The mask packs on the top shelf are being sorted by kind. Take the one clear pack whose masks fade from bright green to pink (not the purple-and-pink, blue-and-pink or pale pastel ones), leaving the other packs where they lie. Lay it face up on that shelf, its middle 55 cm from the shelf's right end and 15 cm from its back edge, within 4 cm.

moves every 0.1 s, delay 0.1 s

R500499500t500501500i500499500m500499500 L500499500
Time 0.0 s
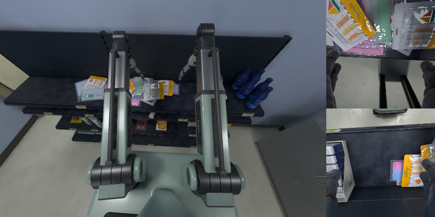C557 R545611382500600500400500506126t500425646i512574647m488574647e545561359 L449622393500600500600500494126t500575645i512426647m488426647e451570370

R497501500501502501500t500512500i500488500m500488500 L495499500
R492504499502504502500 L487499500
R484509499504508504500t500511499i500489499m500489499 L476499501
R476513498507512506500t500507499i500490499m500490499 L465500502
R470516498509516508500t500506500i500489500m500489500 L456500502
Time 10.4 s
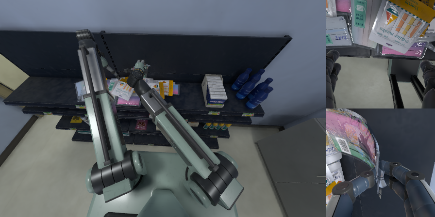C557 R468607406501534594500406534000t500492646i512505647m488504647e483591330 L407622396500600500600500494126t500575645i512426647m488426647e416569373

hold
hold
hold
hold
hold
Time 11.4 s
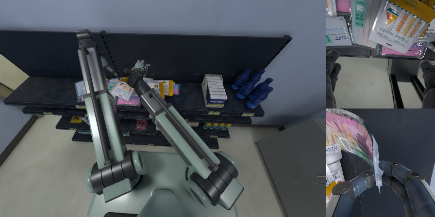C557 R468607406501534594500406534000t500491646i512505647m488503647e483591330 L407622396500600500600500494126t500575645i512426647m488426647e416569373

hold
hold
hold
hold
hold
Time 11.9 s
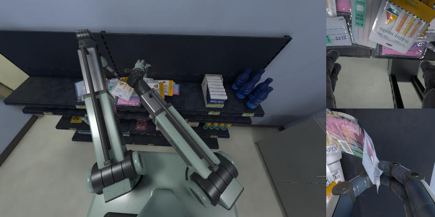C557 R468607406501534594500406534000t500490647i512504647m488502645e483591330 L407622396500600500600500494126t500575645i512426647m488426647e416569373

hold
hold
hold
hold
hold
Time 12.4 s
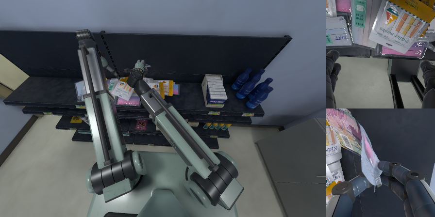C557 R468607406501534594500406534000t500490647i512504647m488502646e483591330 L407622396500600500600500494126t500575645i512426647m488426647e416569373

hold
hold
hold
hold
hold
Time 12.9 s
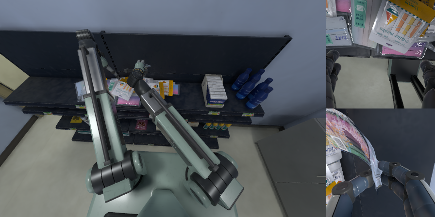C557 R468607406501534594500406534000t500490647i512504647m488502646e483591330 L407622396500600500600500494126t500575645i512426647m488426647e416569373

hold
hold
hold
hold
hold
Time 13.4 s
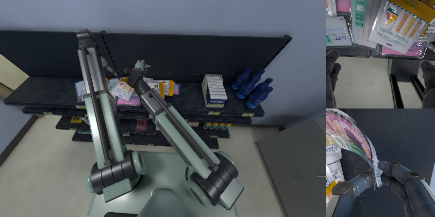C557 R468607406501534594500406534000t500490647i512504647m488502646e483591330 L407622396500600500600500494126t500575645i512426647m488426647e416569373

hold
hold
hold
hold
hold
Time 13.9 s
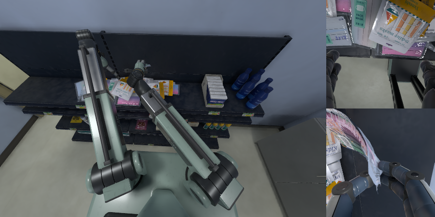C557 R468607406501534594500406534000t500490647i512504647m488502646e483591330 L407622396500600500600500494126t500575645i512426647m488426647e416569373

hold
hold
hold
hold
hold
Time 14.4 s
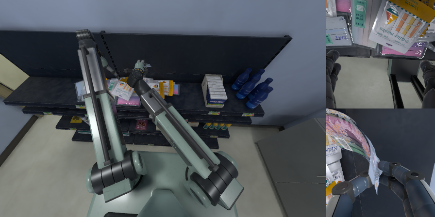C557 R468607406501534594500406534000t500490647i512504647m488502646e483591330 L407622396500600500600500494126t500575645i512426647m488426647e416569373

hold
hold
hold
hold
hold
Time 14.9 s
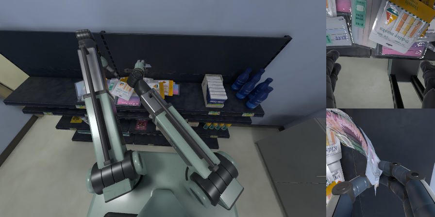C557 R468607406501534594500406534000t500491646i512504647m488501646e483591330 L407622396500600500600500494126t500575645i512426647m488426647e416569373

hold
hold
R508494500
R516488500
R529480501500501500500
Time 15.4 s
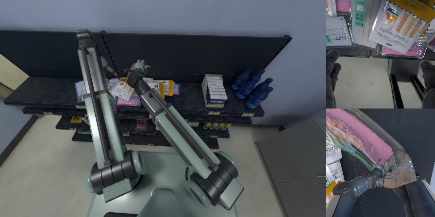C557 R468611405501534594500406534000t500495645i512507648m488505648e483595328 L407626394500600500600500494126t500575645i512426647m488426647e416573372

R540476500500502501500
R552480500500505500500
R558487499500507500500
R561494499500510500500
R562498499500511500500
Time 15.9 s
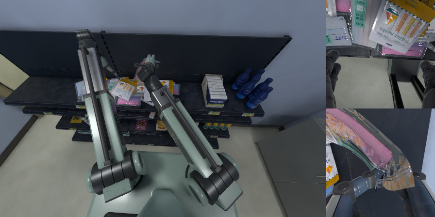C557 R487599406505534594502406534000t500495644i512507648m488505648e497585329 L407622396500600500600500494126t500575645i512426647m488426647e416569373

R563499499500511500500
R563499499500511500500
R563499498500511500500i500480490
R562499498500511500500t500517491
R562499498499511500500
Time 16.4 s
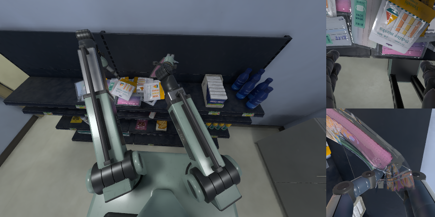C557 R516599406520534592508406533000t500496644i512508649m488506648e513585328 L407622396500600500600500494126t500575645i512426647m488426647e416569373

R562501499498511501500
R562506501497510501500m500481490
R560512503496508501500
R556522507496506501500
R552531509496504501500
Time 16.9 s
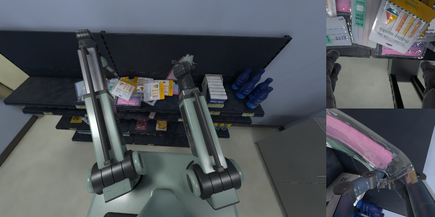C557 R544601406534538586514407535000t500498643i512508649m488508649e528585330 L407622396500600500600500494126t500575645i512426647m488426647e415569373

R546539510t500514493
R539543509498501501500
R526546503495500503500
R515545497491500504500 L500499500
R505540489487500506500
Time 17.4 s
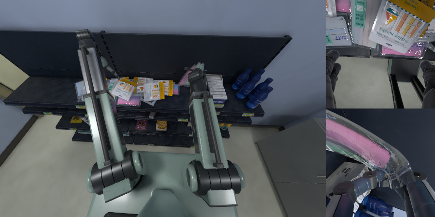C557 R564619409536543583517410539000t500498642i512509649m488509650e542597334 L407622396500600500600500494126t500575645i512426647m488426647e415569373

R501533484484500507500
R499526479482500508500
R499522477482500508500
R499521475482500508500
R499522474482500507500
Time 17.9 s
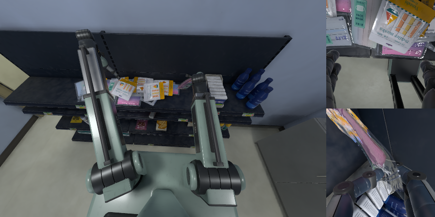C557 R565635402530565570526424559000t500497643i512509649m488509650e546599334 L407622396500600500600500494126t500575645i512426647m488426647e415569373

R499524473482500507500
R500526473482500507500
R500528474483500507500
R500531476485500507500
R499534478486500506500m500479489
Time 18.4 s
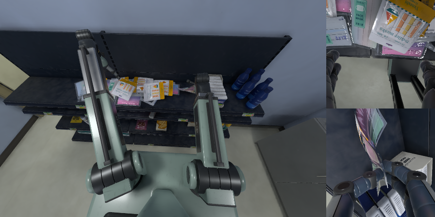C557 R564647389522584550533446577000t500498643i512509649m488509650e549599334 L407622396500600500600500494126t500575645i512426647m488426647e415569373

R500536480487500506500
R500533485489500505500
R500528489491500504500
R500523494
R500519496497500501500
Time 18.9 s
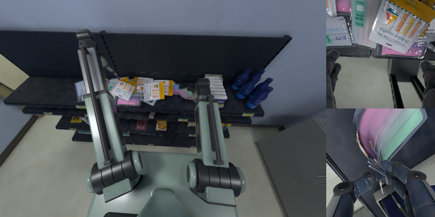C557 R563663380514594532537465586000t500498643i512509650m488509650e553608336 L407622396500600500600500494126t500575645i512426647m488426647e415569373

R501512498
hold
hold
R500500500
Rt500516492
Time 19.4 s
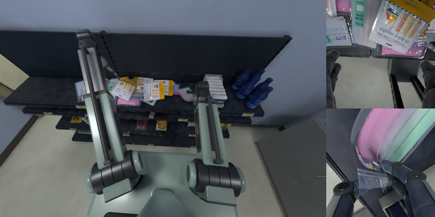C557 R564667380513594531537466587000t500497643i512509649m488509649e553610336 L407622396500600500600500494126t500575645i512426647m488426647e415569373

hold
hold
R500500500
hold
hold
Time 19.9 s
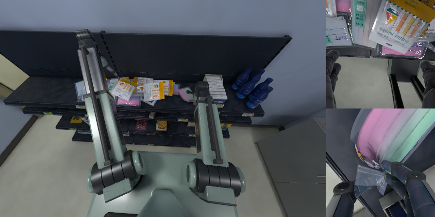C557 R563668380513594531537467587000t500496644i512509649m488508649e553610336 L407622396500600500600500494126t500575645i512426647m488426647e415569373

hold
hold
hold
hold
hold
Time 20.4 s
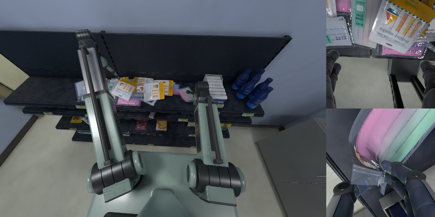C557 R563668380513594531537467587000t500496644i512509649m488509649e553610336 L407622396500600500600500494126t500575645i512426647m488426647e415569373

hold
hold
hold
hold
hold
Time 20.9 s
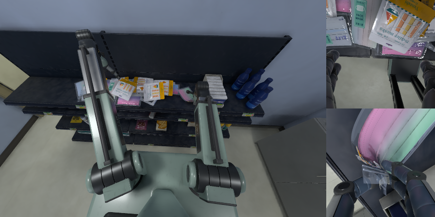C557 R563668380513594531537466587000t500498643i512509649m488509650e553610336 L407622396500600500600500494126t500575645i512426647m488426647e415569373

hold
Rt500514493
hold
hold
R500500500
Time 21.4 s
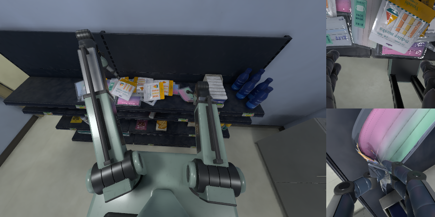C557 R563668380513594531537466587000t500499642i512509649m488510650e553610336 L407622396500600500600500494126t500575645i512426647m488426647e415569373

hold
hold
hold
hold
hold
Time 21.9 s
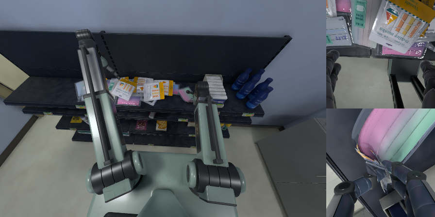C557 R563668380513594531537466587000t500499642i512509650m488510650e553610336 L407622396500600500600500494126t500575645i512426647m488426647e415569373

hold
hold
hold
hold
hold
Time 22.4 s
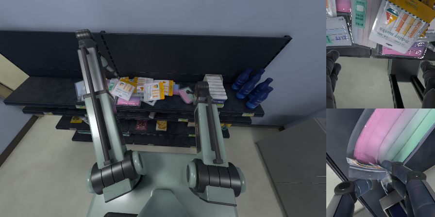C557 R563668380513594531537466587000t500500642i512510650m488510650e553610336 L407622396500600500600500494126t500575645i512426647m488426647e415569373

hold
hold
R499495502501500498500
R499490505502498495500
R498483508503497490500
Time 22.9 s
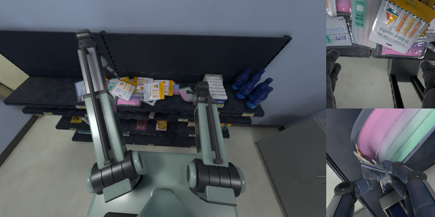C557 R563667380514594531537466586000t500498643i512511650m488510650e552610336 L407622396500600500600500494126t500575645i512426647m488426647e415569373

R498478511504495487500
R497474512506495485500
R497472513506495483500
R498470515507495483500
R498469517509495484500
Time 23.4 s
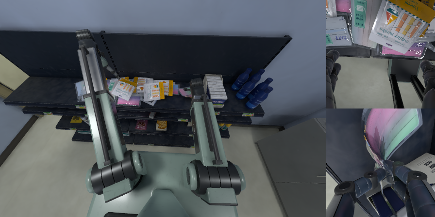C557 R563658385530587539523454586000t500500642i512511650m488509649e544606336 L407622396500600500600500494126t500575645i512426647m488426647e415569373

R498467518511496486500
R498464520514497488500
R498463522516498491500
R498464524518499493500
R499465524519499496500t500511495
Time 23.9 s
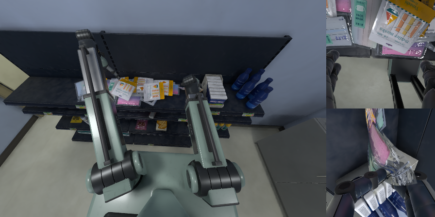C557 R562642394544571555507436577000t500501641i512511650m488509649e537601335 L407622396500600500600500494126t500575645i512426647m488426647e415569373

R499466524519499498500
R499467523519500499500
R499469521518500499500
R499475517514500499500
R499482512510500499500
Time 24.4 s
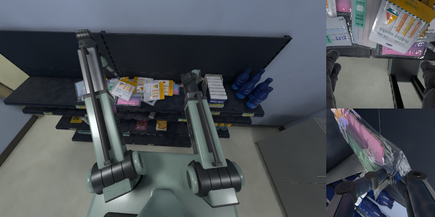C557 R561626405547550573504417555000t500502641i512511650m488510649e536599336 L407622396500600500600500494126t500575645i512426647m488426647e415569373

R500489507506500499500
R500495503
hold
hold
hold
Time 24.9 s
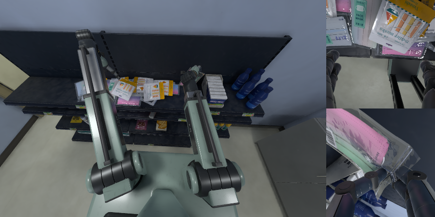C557 R561621409547543577503412547000t500501641i512511650m488509649e535599337 L407622396500600500600500494126t500575645i512426647m488426647e415569373

hold
hold
hold
hold
hold
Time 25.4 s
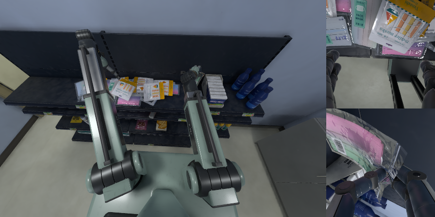C557 R561621408547543577503412547000t500500642i512510650m488508649e535599337 L407622396500600500600500494126t500575645i512426647m488426647e415569373

hold
Rt500512494
hold
hold
hold
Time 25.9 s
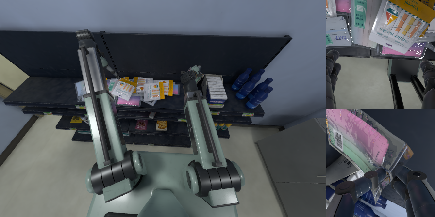C557 R561621408547543577503412547000t500500642i512510650m488508649e535599337 L407622396500600500600500494126t500575645i512426647m488426647e415569373

hold
hold
hold
hold
Rt500514492
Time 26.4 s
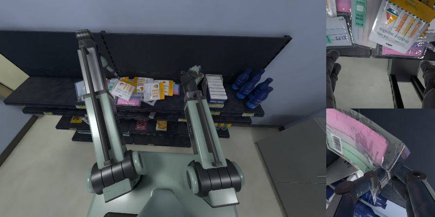C557 R561621408547543577503412547000t500498643i512510650m488508649e535599337 L407622396500600500600500494126t500575645i512426647m488426647e415569373

hold
hold
hold
hold
hold
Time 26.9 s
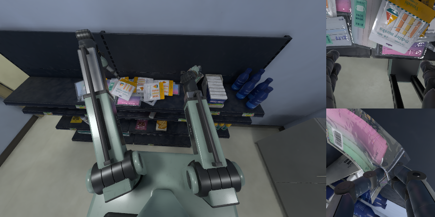C557 R561621408547543577503412547000t500498644i512510650m488508649e535599337 L407622396500600500600500494126t500575645i512426647m488426647e415569373

hold
hold
hold
hold
hold
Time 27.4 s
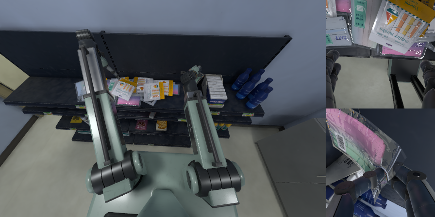C557 R561621408547543577503412547000t500498643i512510650m488508649e535599337 L407622396500600500600500494126t500575645i512426647m488426647e415569373

hold
hold
R501500503502498499500
R502500507504496496500
R503502513507494493500
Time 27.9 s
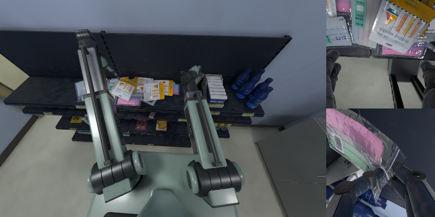C557 R561621409547542578502412547000t500496644i512509649m488507648e535599337 L407622396500600500600500494126t500575645i512426647m488426647e415569373

R503503518509492490500
R504503521511490488500
R504505521511489487500
R503511515507489488500
R501518506502490491500
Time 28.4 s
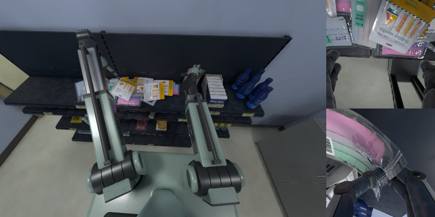C557 R563622417541524588483407533000t500496644i512509649m488507648e539608338 L407622396500600500600500494126t500575645i512426647m488426647e415569373

R501521495495494495500
R501522486489497498500
R500517483484499501500
R500513483481500502500
R499510483480500503500
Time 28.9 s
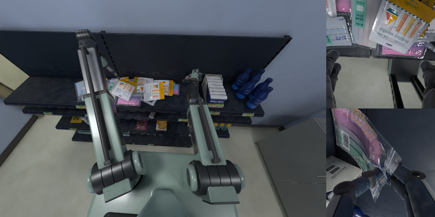C557 R563631415535528589472412539000t500495645i512508649m488507648e542613336 L407622396500600500600500494126t500575645i512426647m488426647e415569373

R498509482480500502500
R498510480480500501500
R498512478480499501500
R499514477480499501500
R499516475479500500500
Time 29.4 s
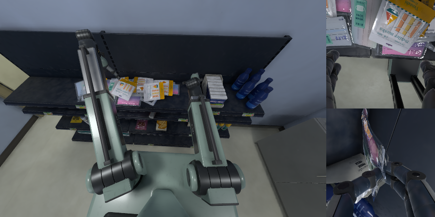C557 R562637406534555576474427564000t500495644i512508649m488507648e542605335 L407622396500600500600500494126t500575645i512426647m488426647e415569373

R499518474479500500500
R498521474480500501500
R499524473480500501500
R499527473480500501500
R499531474481500501500
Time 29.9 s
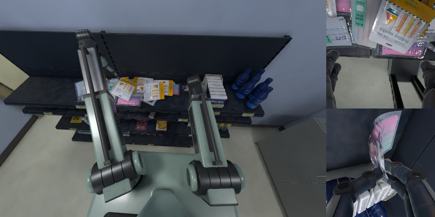C557 R561647394533576555475451583000t500496644i512508649m488508649e542602335 L407622396500600500600500494126t500575645i512426647m488426647e415569373

R499534476483500501500
R499533481487501501500
R500530486490501501500
R500525491
R500521495
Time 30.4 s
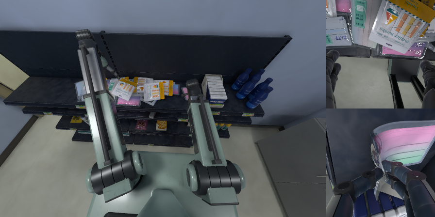C557 R561662384532588535476471593000t500496644i512508649m488508649e542609337 L407622396500600500600500494126t500575645i512426647m488426647e415569373

R500513498
hold
hold
hold
hold
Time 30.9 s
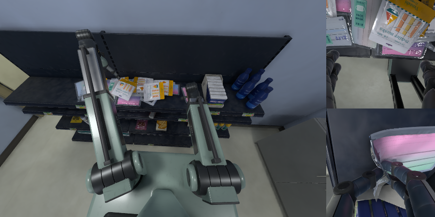C557 R561668382532589534476473593000t500496644i512508649m488508649e542613337 L407622396500600500600500494126t500575645i512426647m488426647e415569373

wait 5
Ri500480490
Rt500508495i500487492m500487492
Rt500495500i500500496m500500496
Rt500485502i500509498m500509497
Rt500483503i500511499m500511499
Rt500485502i500511500m500512500
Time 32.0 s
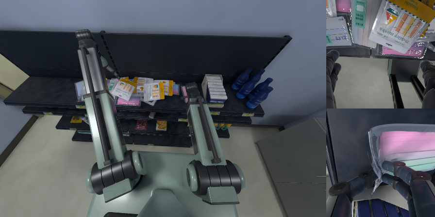C557 R561668382532589534476473593006t500488644i512512646m488511646e542613337 L407622396500600500600500494126t500575645i512426647m488426647e415569373

Rt500492501i500506500m500506500
Rt500499500i500501500m500501500
R501499499499500500500t500502500
R501499495497500500500
R502499489495500500500
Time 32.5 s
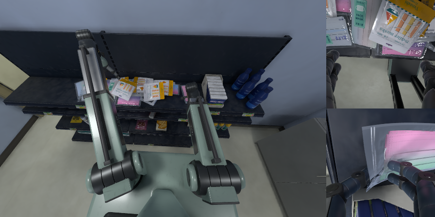C557 R561668382532589533476474593022t500479646i512519646m488519646e542613337 L407622396500600500600500494126t500575645i512426647m488426647e415569373

R503499484492500500500
R504499480490500501500t500494500i500506500m500506500
R506496479490501502500t500490500i500510500m500511500
R509491479491502504500
R513481482494505509500
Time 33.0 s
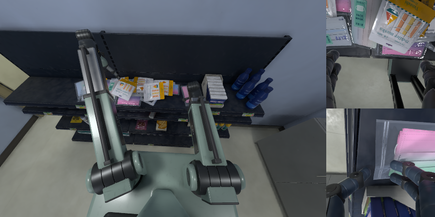C557 R563667374531593521477486596034t500473646i512525647m488525647e543611336 L407622396500600500600500494126t500575645i512426647m488426647e415569373

R517472485497508513500
R521464487500510515500
R523461487501511515500
R523460487502511515500
R521463488503511514500
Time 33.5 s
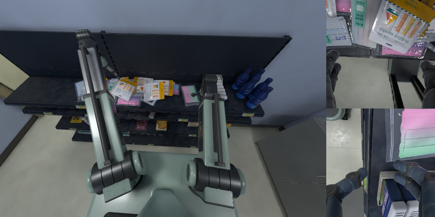C557 R570653367513598516493485599042t500470646i512529647m488529647e556599333 L407622396500600500600500494126t500575645i512426647m488426647e415569373

R516471491502509511500
R512480493501506508500
R506489496
R503495499
hold
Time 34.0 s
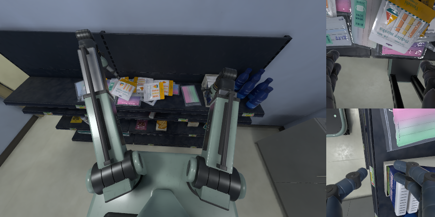C557 R576643363501598518505482598042t500470646i512529647m488529647e568589329 L407622396500600500600500494126t500575645i512426647m488426647e415569373

hold
hold
L504504498500500503500
L509510495500500506500
L516519491501500510500
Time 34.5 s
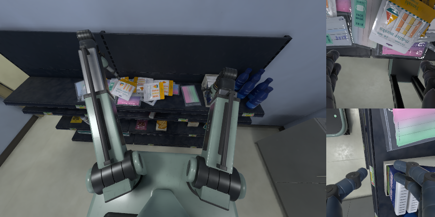C557 R576643364501598518505482598042t500470646i512529647m488529647e568589330 L408623395498600500600502494126t500575645i512426647m488426647e416569373

L522525487501500514500
L527531485501500518500
L529534483501500520500
L528536484501500519500
L526535485501500518500
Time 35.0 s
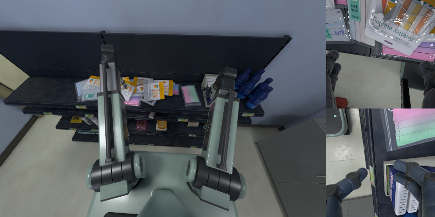C557 R576643364501598518505482598042t500470646i512529647m488529647e568589330 L418636389474596502596527494126t500575645i512426647m488426647e436581366

L519533489501500514500
L511531492501500509500
L504530496
L500529498
L498526500
